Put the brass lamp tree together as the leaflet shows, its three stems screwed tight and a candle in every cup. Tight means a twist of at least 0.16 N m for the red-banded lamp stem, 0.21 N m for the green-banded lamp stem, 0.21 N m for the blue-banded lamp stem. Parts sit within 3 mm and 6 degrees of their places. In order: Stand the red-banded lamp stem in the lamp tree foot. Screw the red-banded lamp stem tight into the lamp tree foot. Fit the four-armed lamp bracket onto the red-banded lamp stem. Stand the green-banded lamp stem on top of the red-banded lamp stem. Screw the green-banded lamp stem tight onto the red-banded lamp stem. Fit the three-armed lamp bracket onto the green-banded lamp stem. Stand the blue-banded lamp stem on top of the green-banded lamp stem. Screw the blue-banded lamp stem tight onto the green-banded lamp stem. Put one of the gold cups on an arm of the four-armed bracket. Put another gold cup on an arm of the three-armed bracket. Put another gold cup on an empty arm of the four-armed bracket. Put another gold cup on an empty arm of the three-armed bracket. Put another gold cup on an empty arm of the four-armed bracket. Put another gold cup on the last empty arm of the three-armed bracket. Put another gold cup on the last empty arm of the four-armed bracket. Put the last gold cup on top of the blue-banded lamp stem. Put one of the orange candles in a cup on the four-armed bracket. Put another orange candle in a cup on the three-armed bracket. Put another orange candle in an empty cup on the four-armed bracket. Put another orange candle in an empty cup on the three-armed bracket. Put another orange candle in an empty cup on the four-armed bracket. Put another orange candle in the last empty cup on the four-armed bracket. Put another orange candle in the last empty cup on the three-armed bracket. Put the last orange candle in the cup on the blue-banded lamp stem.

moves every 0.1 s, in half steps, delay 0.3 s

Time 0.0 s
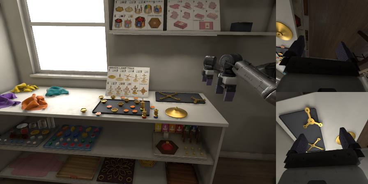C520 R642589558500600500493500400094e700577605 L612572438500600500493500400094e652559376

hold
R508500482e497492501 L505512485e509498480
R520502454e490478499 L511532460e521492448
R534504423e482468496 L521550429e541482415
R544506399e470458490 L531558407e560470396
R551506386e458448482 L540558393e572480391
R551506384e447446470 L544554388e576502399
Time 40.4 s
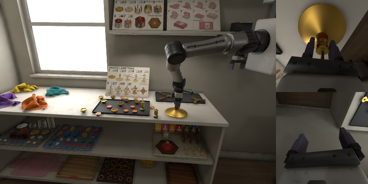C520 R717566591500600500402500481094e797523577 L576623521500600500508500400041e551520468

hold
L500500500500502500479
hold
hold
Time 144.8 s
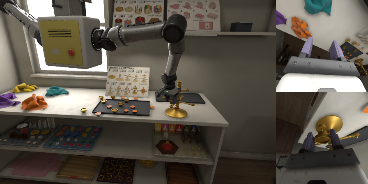C520 R559605496519597517434500575047e543491445 L315547602500600500595500532052e275453549

R499512502
R500512500
R500510500
R500508500
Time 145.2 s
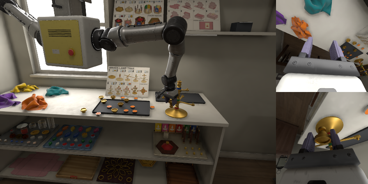C520 R559608496519597517434500575047e544493446 L315547602500600500595500532052e275453549

hold
hold
R500502500500500500515
hold
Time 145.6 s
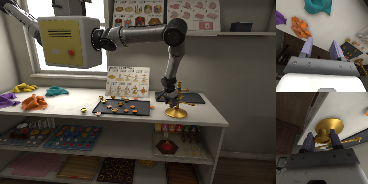C520 R559609496520597517434500575047e544494447 L315547602500600500595500532052e275453549

hold
hold
hold
hold
R500496500
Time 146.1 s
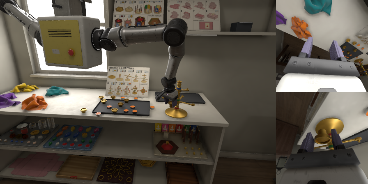C520 R559610496520597517434500575062e544494447 L315547602500600500595500532052e275453549

R497478503
R491458508
R468452525497494501500
R441460546497488503500
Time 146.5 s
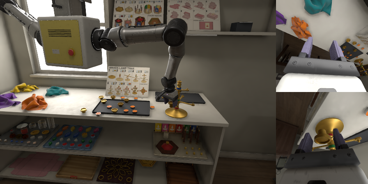C520 R558607496520597517434500575062e544493446 L315547602500600500595500532052e275453549

R417478565496480507500
R406496574494472506500
R401512577491468508500
R400522578491464508500
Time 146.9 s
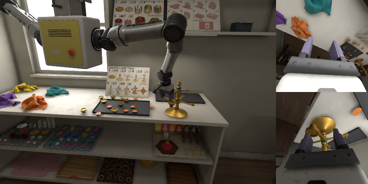C520 R545600507515598516426500568062e543491446 L315547602500600500595500532052e275453549

R403526577489462507500
R403530577490462505500
R405532576490462505500
R405532576488464504500e508596597
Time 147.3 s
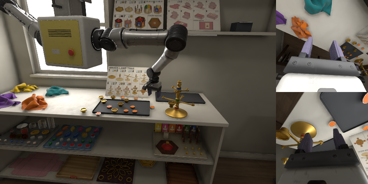C520 R526603521507599512413500549062e549506458 L315547602500600500595500532052e275453549

R407532577488466504500e498594609
R409536577491468503500e486590613
R410542573491472501500
R410546573493476502500
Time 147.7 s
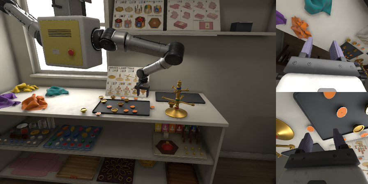C520 R506610538501600505403500524062e551526479 L315547602500600500595500532052e275453549

R413548577496486501500
R419548572
R431542561
R449534544e462536557
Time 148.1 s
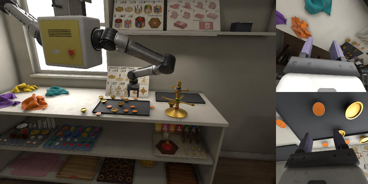C520 R485621556500600500400500507062e544545502 L315547602500600500595500532052e275452549

R473518523
hold
R500500500
hold
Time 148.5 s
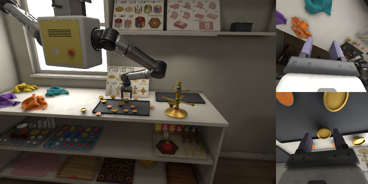C520 R476627564500600500400500507062e535553515 L315547602500600500595500532052e275453549

R500502500
R500510500
R501522498
R500528500
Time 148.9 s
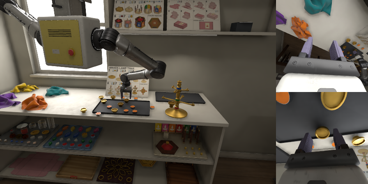C520 R476627564500600500400500507062e535554515 L315547602500600500595500532052e275453549

R500526500
R500520500
R502514501
hold
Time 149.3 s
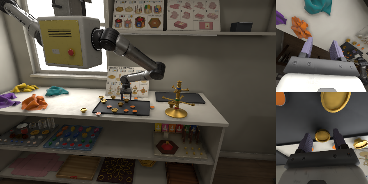C520 R476632564500600500400500507062e534556515 L315547602500600500595500532052e275453549

R500502500
hold
hold
R500500500500500500480
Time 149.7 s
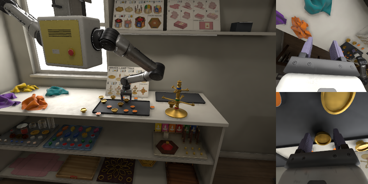C520 R476634564500600500400500507062e533556514 L315547602500600500595500532052e275453549

hold
hold
hold
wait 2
R501496498
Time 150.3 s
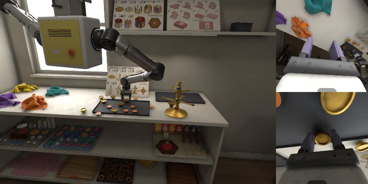C520 R476634564500600500400500507047e533557514 L315547602500600500595500532052e275453549

R506484496500500500494
R516468491
R537452477500498500500
R558442460
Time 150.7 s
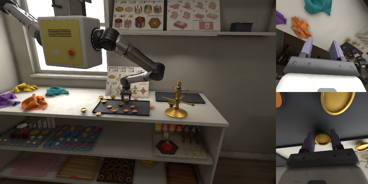C520 R477633563500600500400500507047e534556514 L315547602500600500595500532052e275453549

R574434449500496500500
R582430445500494500500
R584428444500492500500
R587432441500492500500
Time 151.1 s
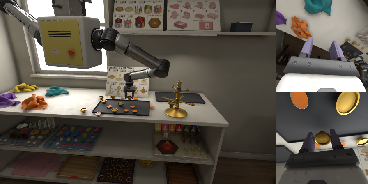C520 R488621556500600500400500505047e543545503 L315547602500600500595500532052e275453549

R588436439498492499500
R590440439498492499500
R590442437500492500500
R592446434500492500500
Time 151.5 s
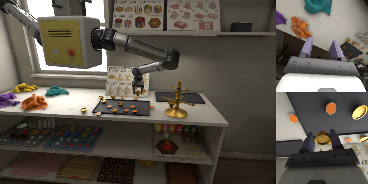C520 R506606543500600500400500499047e551527483 L315547602500600500595500532052e275453549

R591448429500490500500
R589448428500490500500
R584446425500492500500e467426409
R582446424500492500500
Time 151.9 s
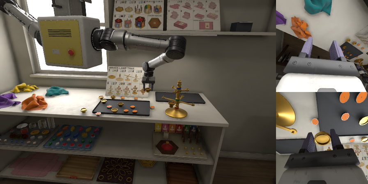C520 R525594529500600500400500493047e551508462 L315547602500600500595500532052e275453549

R584448425500492500500
R589452428498492499500
R597468444498492499500
R599484463500494500500
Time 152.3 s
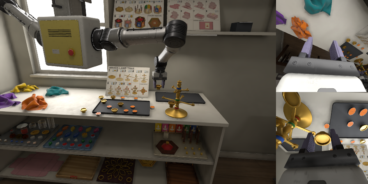C520 R543583513500600501401500486047e542493444 L315547602500600500595500532052e275453549

R586504489500494500500e505516504
R567516508e515526518
R536516512
hold
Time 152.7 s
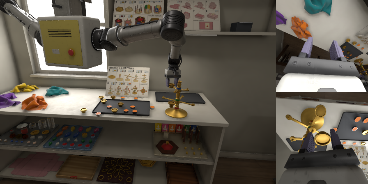C520 R563579504499600500402499482047e539489439 L315547602500600500595500532052e275453549

hold
hold
R499500502
hold
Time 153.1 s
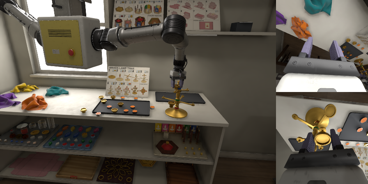C520 R568581506500600500402500481047e541492442 L315547602500600500595500532052e275453549

R499502502
R501508503
R502512501
R500512500
R500510500
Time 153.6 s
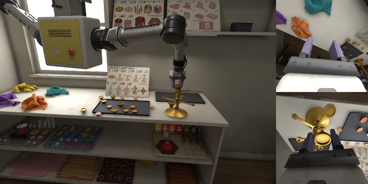C520 R568582506500600500402500481047e541492442 L315547602500600500595500532052e275453549

R500512500
R500512500
R500512500
R500508500
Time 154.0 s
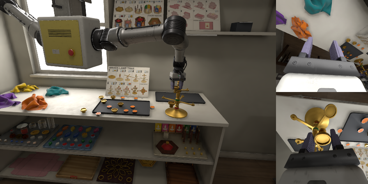C520 R568585506500600500402500481047e542493443 L315547602500600500595500532052e275453549

hold
hold
R500502500500500500515
hold
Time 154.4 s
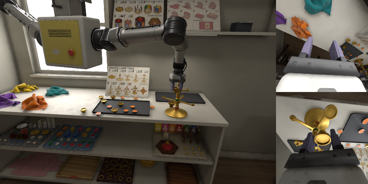C520 R568586506500600500402500481047e543493444 L315547602500600500595500532052e275453549

hold
hold
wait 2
R497488501500498500500
R493468502500496500500
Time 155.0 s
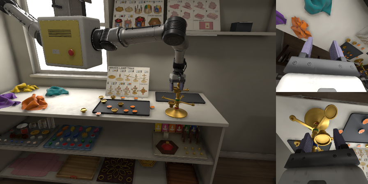C520 R568586506500600500402500481062e543493444 L315547602500600500595500532052e275453549

R477456505502492501500
R453458510504486501500
R424470519504478501500
R402488529506470502500
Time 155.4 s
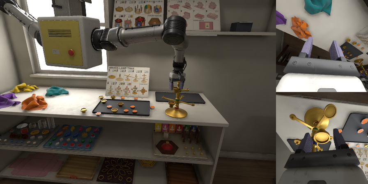C520 R567582506500600500402500479062e541491442 L315547602500600500595500532052e275453549

R393512538508464503500e508510509
R394536545507460504500e522528528
R398552548506456506500e531544546
R400560547508456507500
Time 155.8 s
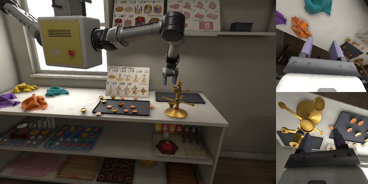C520 R550577511499600504408500462062e540490440 L315547602500600500595500532052e275453549

R401560545508454507500
R401560545506454506500
R399560542506454506500
R398558540506454508500
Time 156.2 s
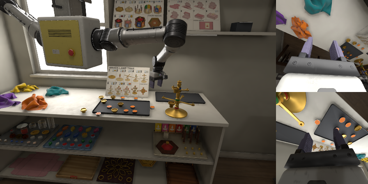C520 R528588521493599508424500435062e547500452 L315547602500600500595500532052e275453549

R398558540506454508500
R400560541504456508500
R401562537503458509500e494586593
R402564535501460509500
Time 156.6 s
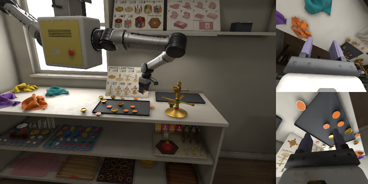C520 R506601530485598508451500413062e551517469 L315547602500600500595500532052e275453549

R404564535502466507500
R404566535502470507500
R414562530501478504500
R432550526501488503500
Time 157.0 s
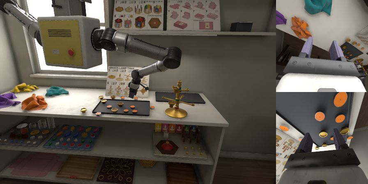C520 R485615538477597504480500402062e549536489 L315547602500600500595500532052e275453549

R457532515
R484514505
hold
hold
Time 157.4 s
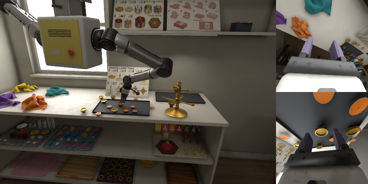C520 R468627544474596502494500400062e541549501 L315547602500600500595500532052e275453549

R500500500
R500506500
R500516500
R500524500
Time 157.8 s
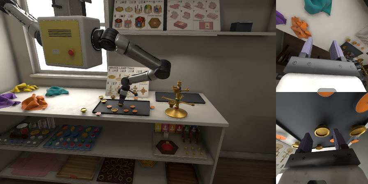C520 R468628545474596502493500400062e541550501 L315547602500600500595500532052e275453549

R500528500
R500524500
R500516500
R500510500
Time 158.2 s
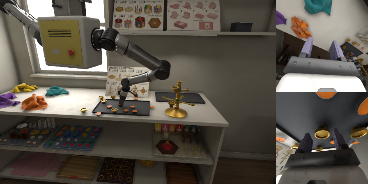C520 R468631545474596502493500400062e540552502 L315547602500600500595500532052e275453549

hold
hold
hold
R500500500501500498480
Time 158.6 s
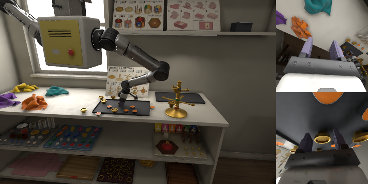C520 R468635545474596502493500400062e539553502 L315547602500600500595500532052e275453549

hold
hold
hold
hold
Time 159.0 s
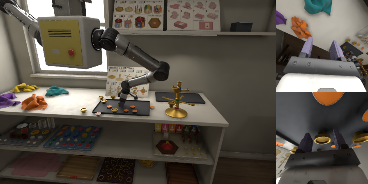C520 R468635545474597502493501400062e539553502 L315547602500600500595500532052e275453549

hold
hold
R500500500500500500494
R506488496
